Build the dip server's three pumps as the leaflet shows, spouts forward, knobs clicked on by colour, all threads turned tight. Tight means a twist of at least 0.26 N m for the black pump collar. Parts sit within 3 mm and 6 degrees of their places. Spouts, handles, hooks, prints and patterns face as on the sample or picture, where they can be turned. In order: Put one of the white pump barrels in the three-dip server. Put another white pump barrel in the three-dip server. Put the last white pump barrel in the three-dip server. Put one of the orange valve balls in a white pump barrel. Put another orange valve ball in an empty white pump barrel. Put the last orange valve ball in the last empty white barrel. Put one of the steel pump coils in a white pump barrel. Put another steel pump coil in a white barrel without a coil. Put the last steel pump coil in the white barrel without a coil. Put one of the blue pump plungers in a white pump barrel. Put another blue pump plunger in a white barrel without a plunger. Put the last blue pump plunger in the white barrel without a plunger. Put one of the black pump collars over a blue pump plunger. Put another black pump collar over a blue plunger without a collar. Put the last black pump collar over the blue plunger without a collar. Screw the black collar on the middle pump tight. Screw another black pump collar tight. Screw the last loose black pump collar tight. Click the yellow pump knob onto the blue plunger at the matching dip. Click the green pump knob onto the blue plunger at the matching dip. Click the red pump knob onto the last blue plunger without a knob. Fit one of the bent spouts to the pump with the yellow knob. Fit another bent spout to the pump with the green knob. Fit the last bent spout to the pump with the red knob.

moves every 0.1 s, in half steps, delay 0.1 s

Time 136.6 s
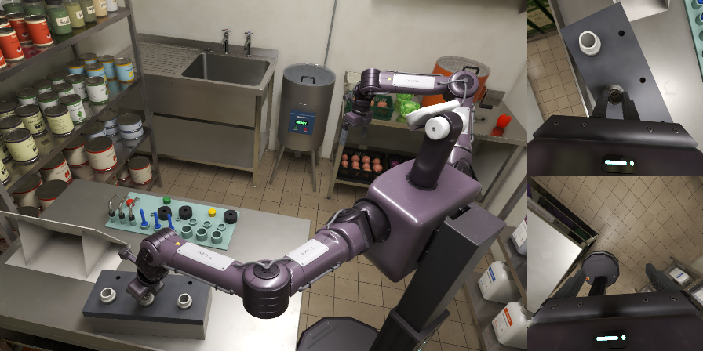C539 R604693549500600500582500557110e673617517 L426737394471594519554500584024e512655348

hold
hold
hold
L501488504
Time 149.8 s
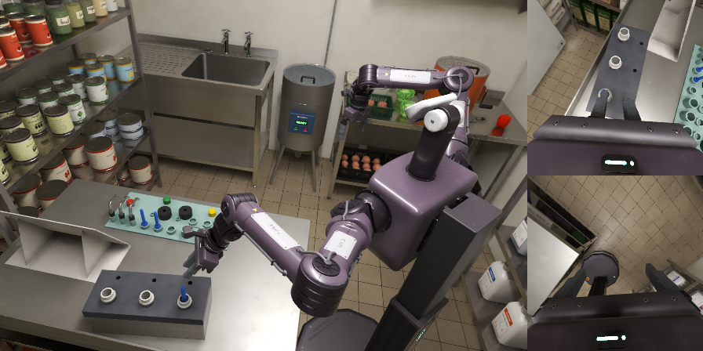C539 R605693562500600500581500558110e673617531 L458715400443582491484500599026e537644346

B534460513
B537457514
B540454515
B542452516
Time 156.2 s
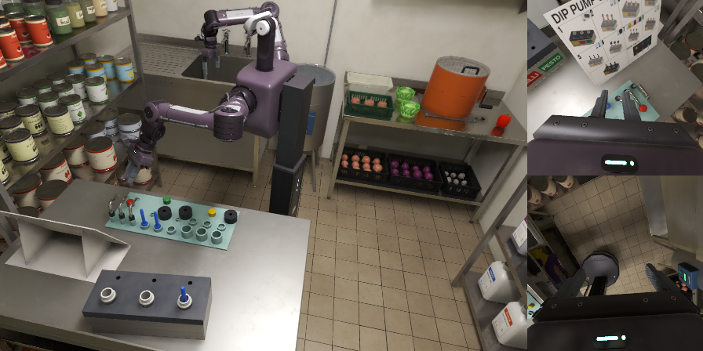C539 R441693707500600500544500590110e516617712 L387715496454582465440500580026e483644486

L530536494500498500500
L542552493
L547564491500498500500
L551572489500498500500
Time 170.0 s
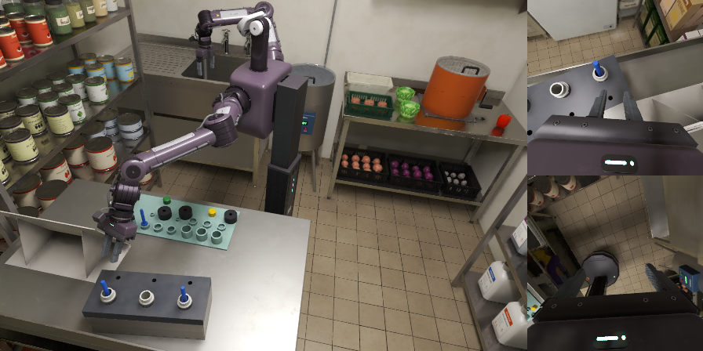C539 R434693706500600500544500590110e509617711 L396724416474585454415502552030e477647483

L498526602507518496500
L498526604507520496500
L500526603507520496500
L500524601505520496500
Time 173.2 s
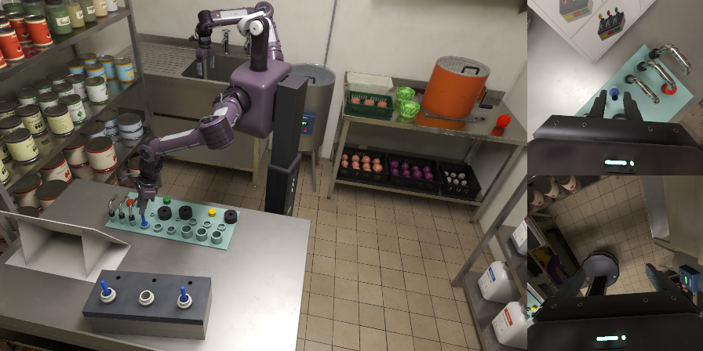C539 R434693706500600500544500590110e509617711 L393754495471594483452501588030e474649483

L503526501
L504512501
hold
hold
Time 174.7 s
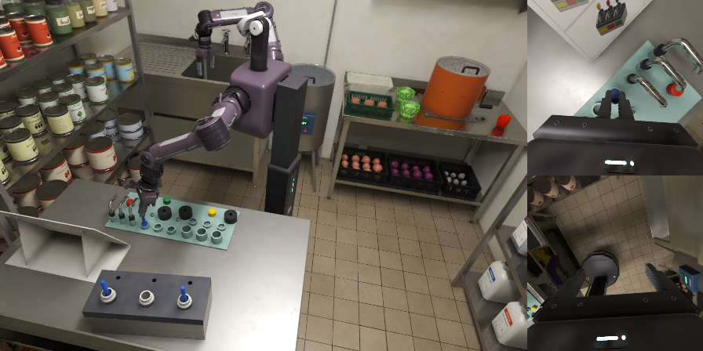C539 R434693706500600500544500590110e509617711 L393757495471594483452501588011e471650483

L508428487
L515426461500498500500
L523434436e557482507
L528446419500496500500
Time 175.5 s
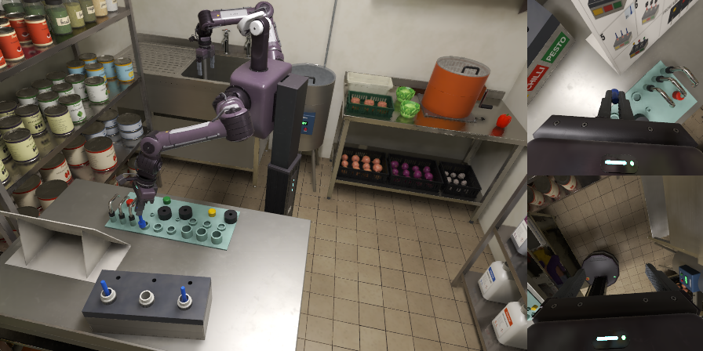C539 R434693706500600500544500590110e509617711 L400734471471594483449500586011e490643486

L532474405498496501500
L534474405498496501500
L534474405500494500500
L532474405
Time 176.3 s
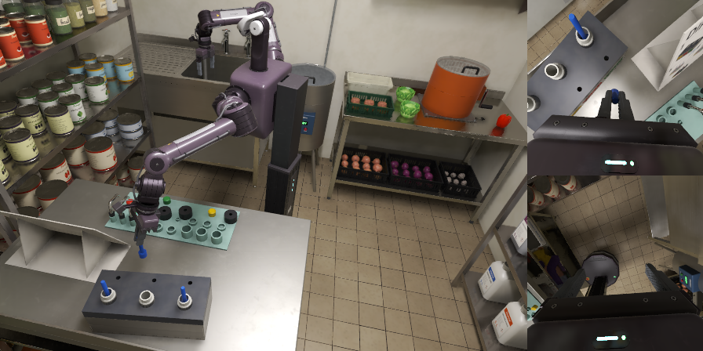C539 R434693706500600500544500590110e509617711 L414723429472594481444500583011e491639488

L532474405500496500500
L530474406498494501500
L531478410498494501500
L529484421
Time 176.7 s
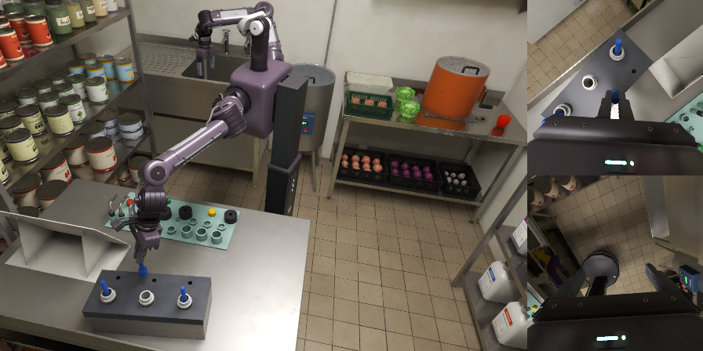C539 R434693706500600500544500590110e509617711 L420718408473594480441500581011e481641486

L525490435498498501500
L515496457
L510502478
L506504492500498500500
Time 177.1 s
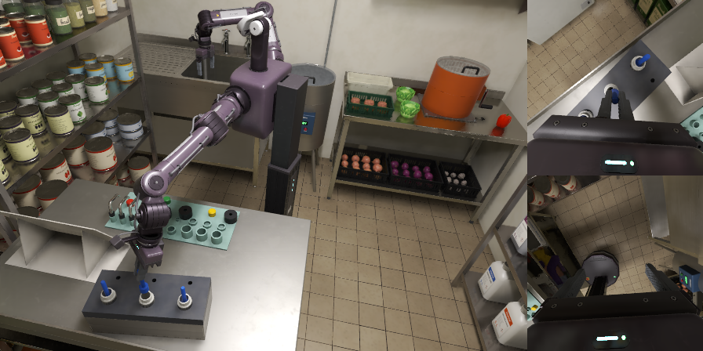C539 R434693706500600500544500590110e509617711 L425717394473594480440500580011e468647484

L504500499500498500500
L504498501
hold
hold
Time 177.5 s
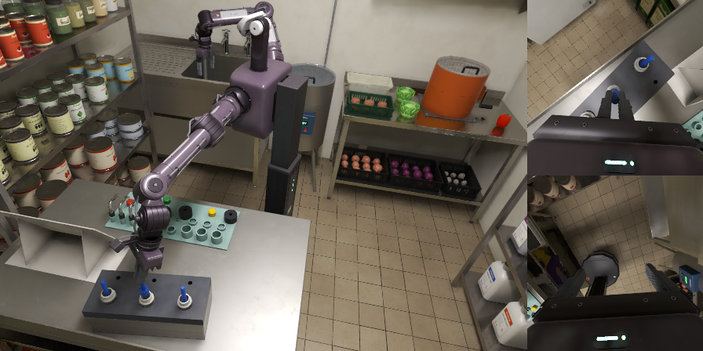C539 R434693706500600500544500590110e509617711 L426717392473594479439500580011e466649484

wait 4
L503498503
hold
hold
L504504505
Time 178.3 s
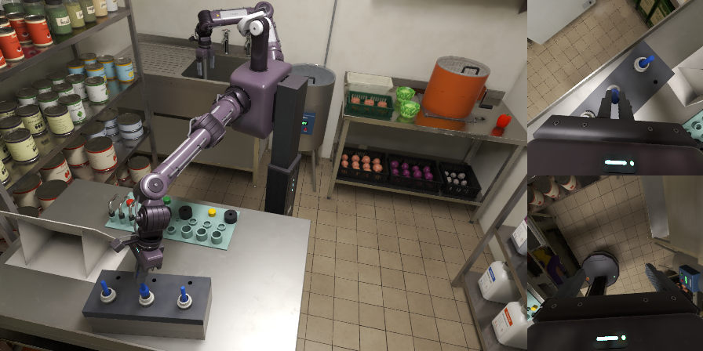C539 R434693706500600500544500590110e509617711 L426717393473594479439500580011e466649484

L504512505
L505514503
L505514503
L503516501498500501500
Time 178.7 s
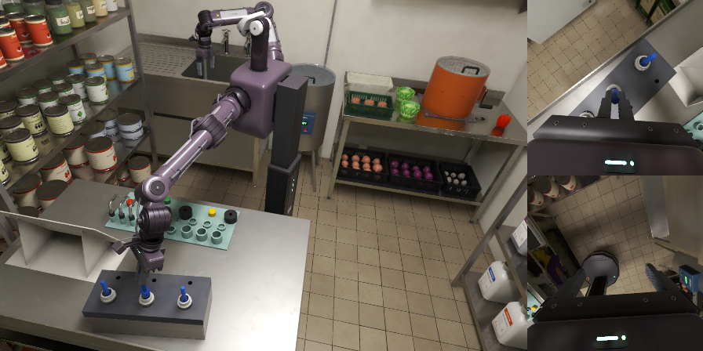C539 R434693706500600500544500590110e509617711 L426720393473594479439500580011e467649483

L503520501
L503526503
L501530504
L501532504
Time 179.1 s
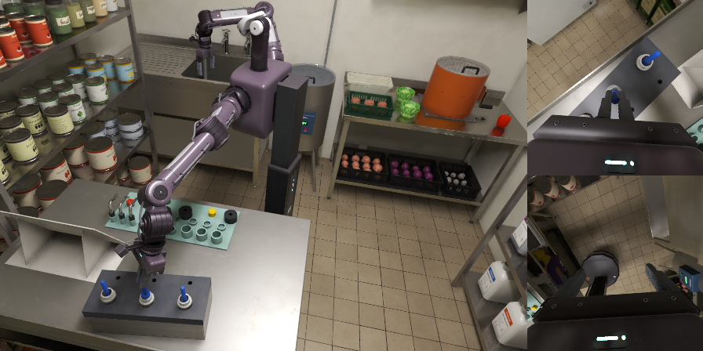C539 R434693706500600500544500590110e509617711 L426724393472593478439501580011e469651483

L501534504
L501528504
L503522503
L503522503
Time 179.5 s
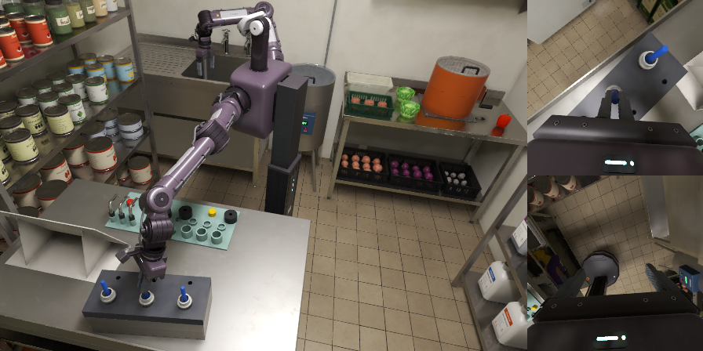C539 R434693706500600500544500590110e509617711 L426730393473594478439501580011e469654482

L503524503
L503526503
L501532504
L501534502
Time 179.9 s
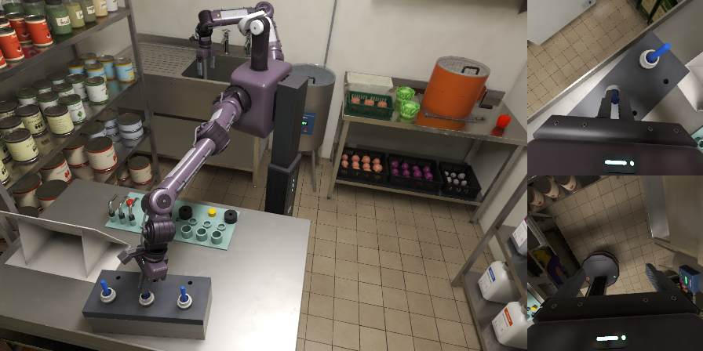C539 R435694707500600500544500590110e509617711 L426731393471593477439501580011e469655482

hold
hold
L499526503
L499518503
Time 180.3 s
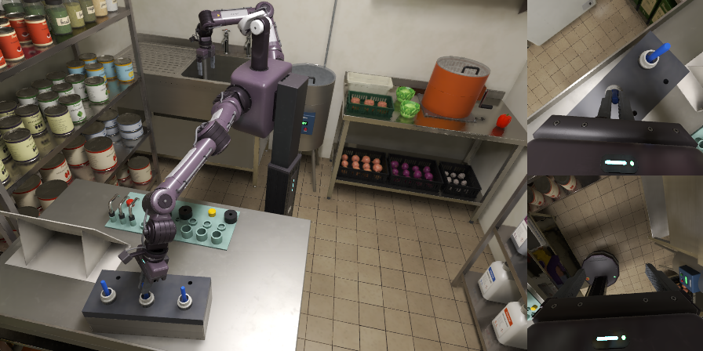C539 R435694707500600500544500590110e509617711 L426731393471593477439501579011e469656482

L501510502
L501502502503500497515
hold
hold
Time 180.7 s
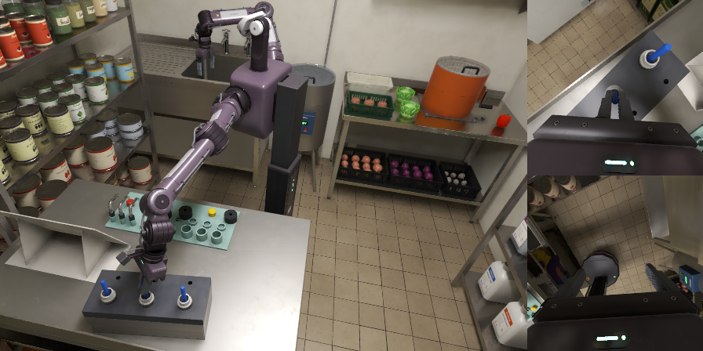C539 R434693706500600500544500590110e509617711 L426731393472594478439500579011e469655482

hold
L503494503
L503482503
L503468503
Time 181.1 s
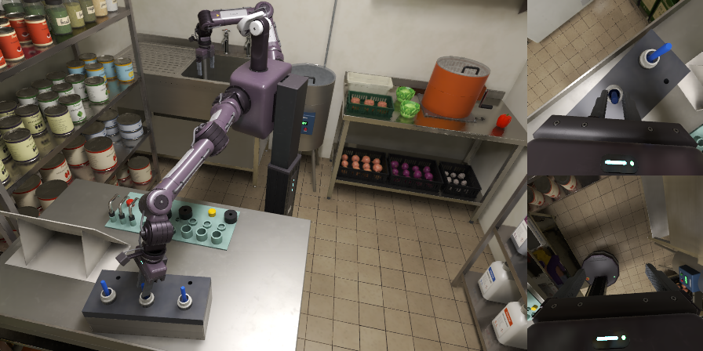C539 R434693706500600500544500590110e509617711 L426731393473594479439501579026e469655482

L505458503
L504454505500502500500
L503466522500506500500
L504484543501512497540
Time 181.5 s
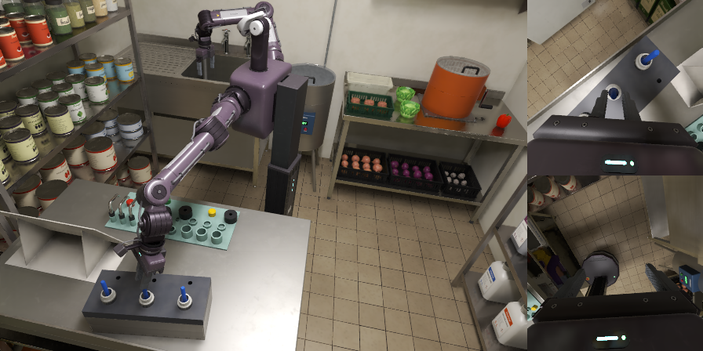C539 R434693706500600500544500590110e509617711 L426722394473594479440501580026e469650483

L503500568501520496540
L502512590498526494540e571460512
L501520601498530492540
L503524606499532492527
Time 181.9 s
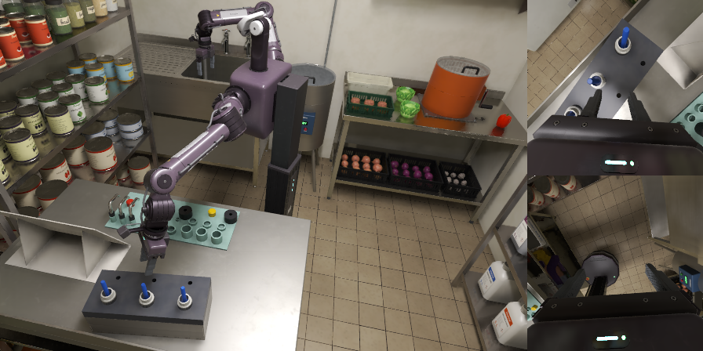C539 R434693706500600500544500590110e509617711 L426723410474595482454504589055e483642485

L500528608502532493500
L499528606501532491500
L498528604501532491500
L498528604501532491500
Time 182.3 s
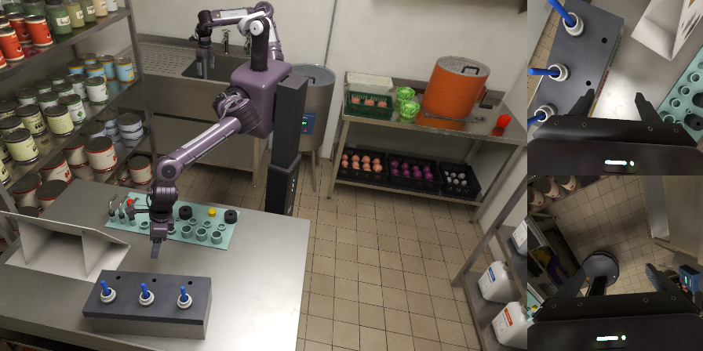C539 R434693706500600500544500590110e509617711 L425730436477597489480507598074e495636490

L499528606499534492500
L498528604499534492500
L496530602501534491500
L493530599501536491500
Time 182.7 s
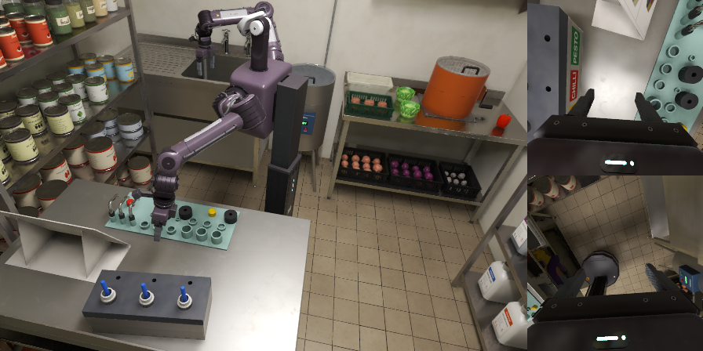C539 R434693706500600500544500590110e509617711 L423737459481598494506508600074e497634492

L489530596499536492500
L489528594499534492500
L488528592499534492500
L486528587499536492500
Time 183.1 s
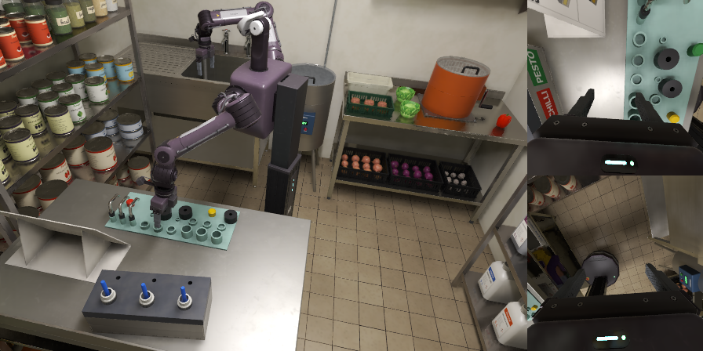C539 R434693706500600500544500590110e509617711 L421743477486599497530507595074e494634491

L484530581499536492500
L481530578499534492500
L481528576499534490500
L480528574499534490500
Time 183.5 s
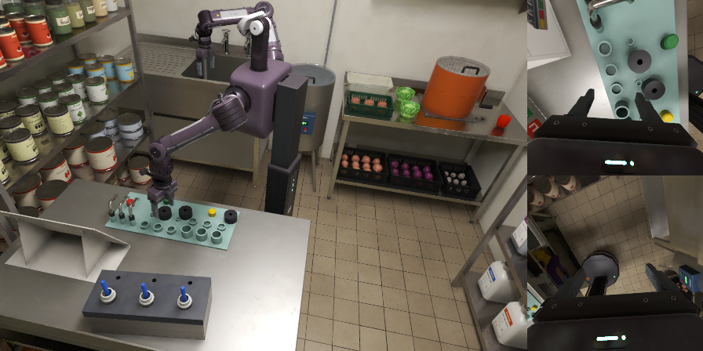C539 R434693706500600500544500590110e509617711 L416750495492600499555505583074e483636488

L481534569499532492500
L482540561500528494500
L490544545501522496500
L494544532501514497500
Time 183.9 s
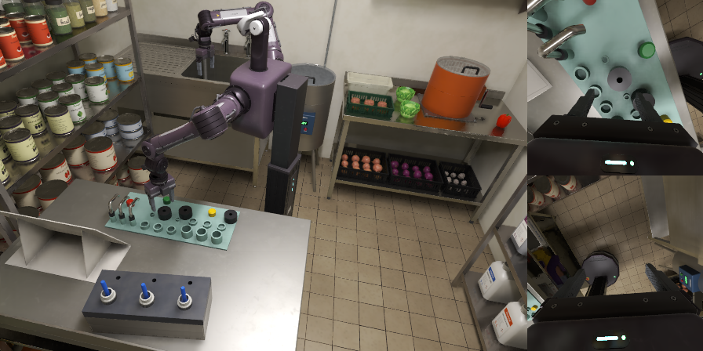C539 R434693706500600500544500590110e509617711 L411758509499600500573501568074e468642485

L499534515499508498500
L502522506
L503510501
L502502499
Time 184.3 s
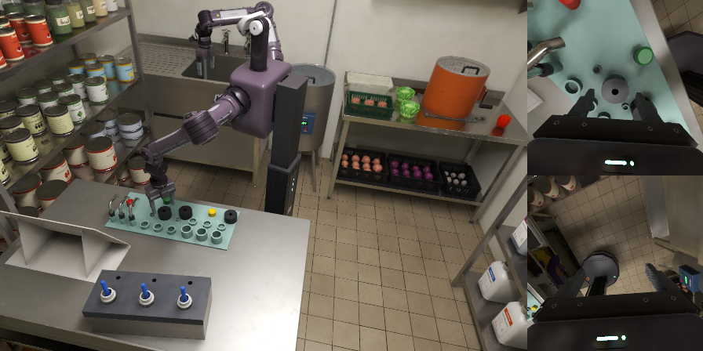C539 R434693706500600500544500590110e509617711 L411765512500600500576500564074e461647485

hold
hold
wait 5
L503508501
L503520501
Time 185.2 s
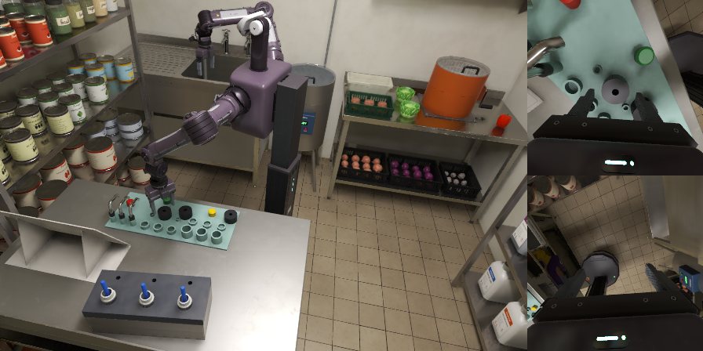C539 R434693706500600500544500590110e509617711 L411765512500600500576500565074e461647485

L503530501
L501534502
L503528501
L502520499
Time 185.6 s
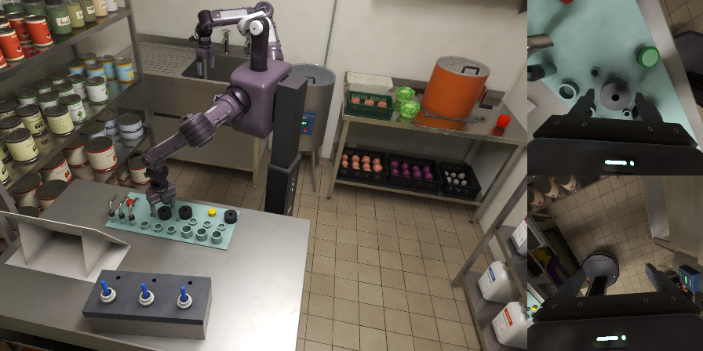C539 R434693706500600500544500590110e509617711 L410773512500600500576500565074e457651485

hold
hold
L503498501500500500477
hold
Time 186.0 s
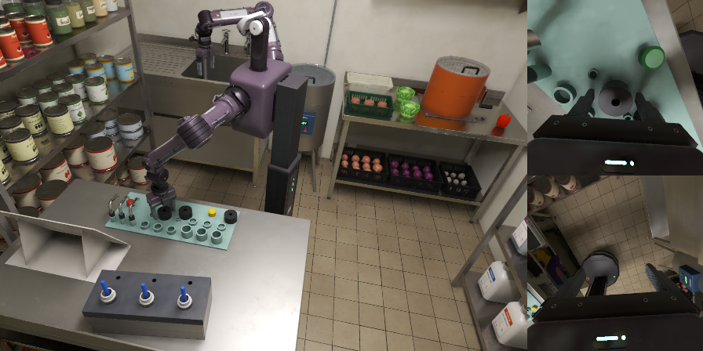C539 R434693706500600500544500590110e509617711 L410775512500600500576500565074e456651485

hold
hold
hold
hold
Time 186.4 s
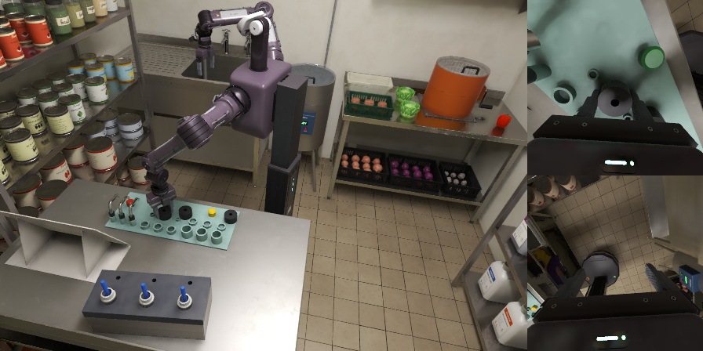C539 R434693706500600500544500590110e509617711 L410775512500600500576500565055e456652485

hold
L503498501500500500495
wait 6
L502486499
L502472499
L503448501e528484495
L503428501
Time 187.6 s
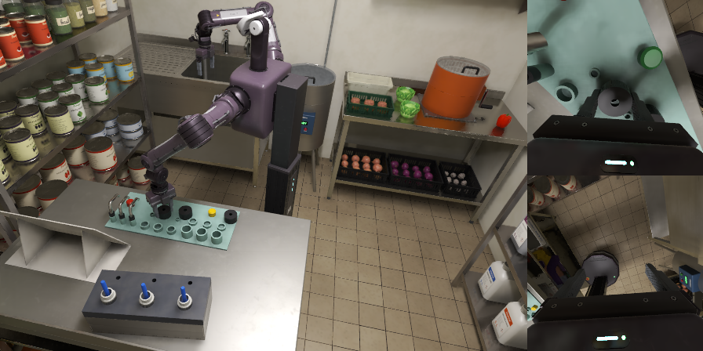C539 R434693706500600500544500590110e509617711 L410772512500600500576500565055e457650485

L504414501
L504408501
L503406501
L502412499
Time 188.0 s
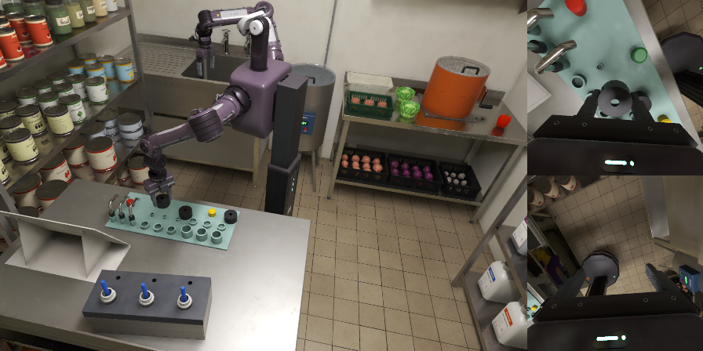C539 R434693706500600500544500590110e509617711 L411754512500600500576500565055e467644485

L502426499
L503440501
L503458501
L503476501
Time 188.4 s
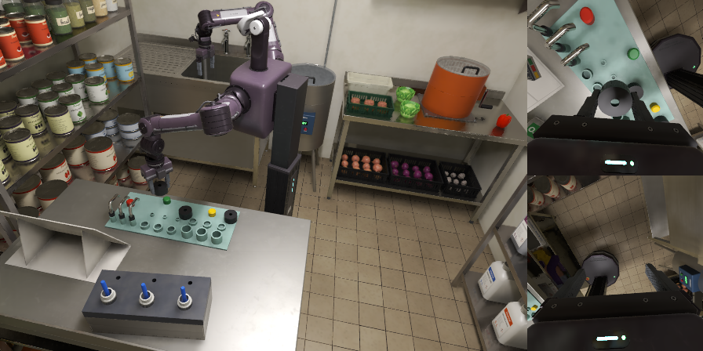C539 R434693706500600500544500590110e509617711 L411737512500600500576500565055e474639486

L503488501
hold
hold
hold
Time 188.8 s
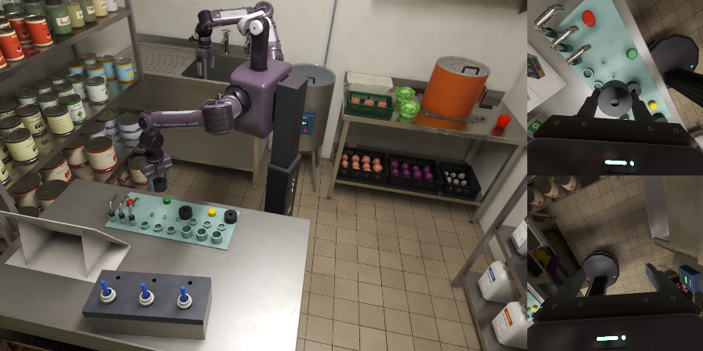C539 R434693706500600500544500590110e509617711 L410734512500600500576500565055e475638486

B498500499
B493498497
B486495494
B478492492
B470490489
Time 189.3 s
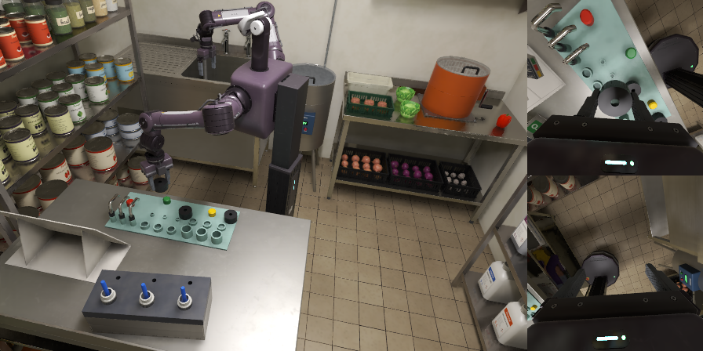C539 R437694706501600500545500589110e514617711 L412735512501600500577499564055e477638486

B463488485
L504498499 B456486483
B451484481
B447483479
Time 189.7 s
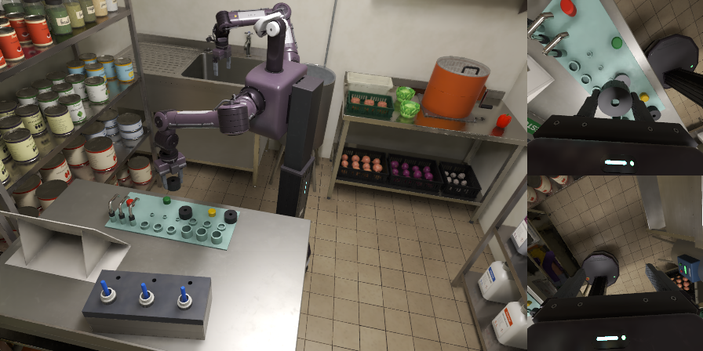C539 R460693707500600500548500587110e535617709 L426734515500600500580500561055e489638486

B443482477
B439481476
B436480475
L504498501501500502500 B434479474
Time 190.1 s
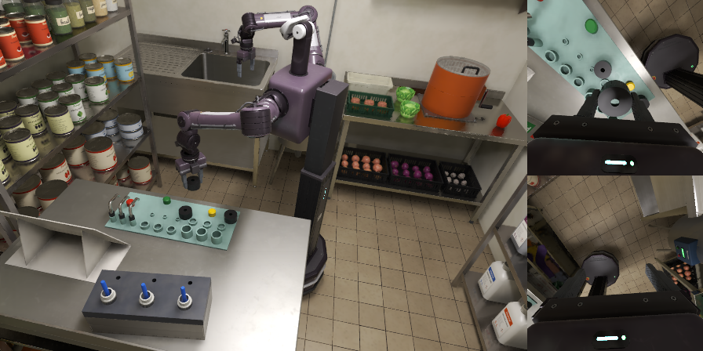C539 R493693707500600500554500584110e568617703 L446734517501600500584500555055e507638484

B433479474
B433479474
B435480474
B437480475
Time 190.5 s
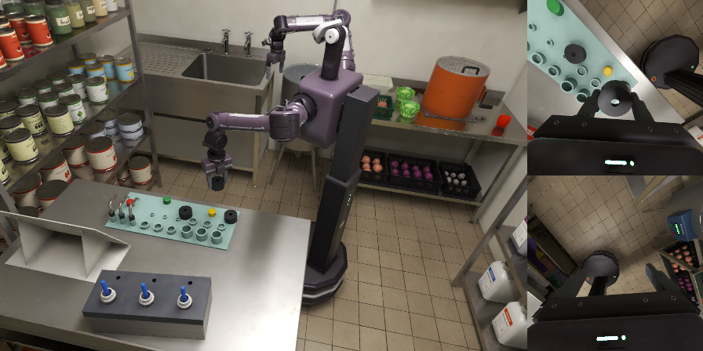C539 R533693703500600500561500579110e607617693 L471734518500600500588500548055e529638480

B439481476
B443482477
B448483479
B453485481
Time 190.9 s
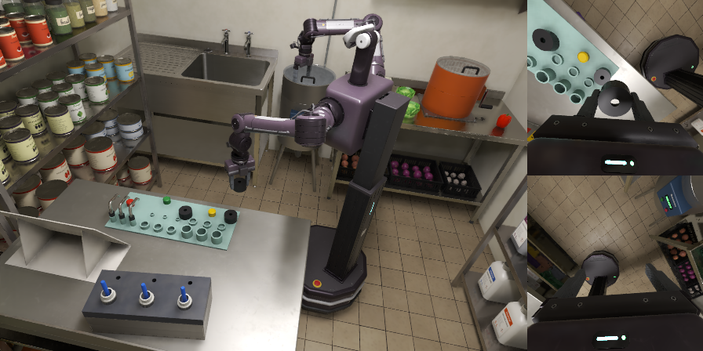C539 R569693697500600500567500574110e642617682 L493734517500600500591500541055e547638474

B458487484
B465489486
B472490489
B479493491
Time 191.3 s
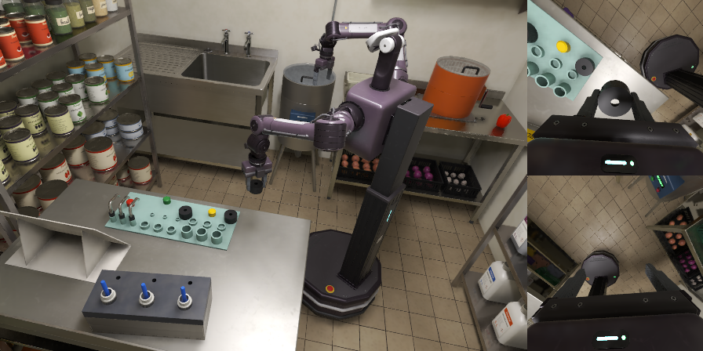C539 R593693691500600500570500571110e665617672 L508734515500600500593500536055e560638470

B486495495
B494498498
B497501499
B494506496
